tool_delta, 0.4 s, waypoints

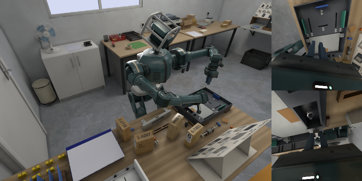R 372 821 886, -33 76 56, -86 0 -51, 19. L 560 682 985, 1 100 0, 13 0 -99, 13. Base. Camera 1673, -1 61 79, 100 2 0

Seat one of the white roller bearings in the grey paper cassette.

R487509476500502502515 L520567539500500470516 B500500500
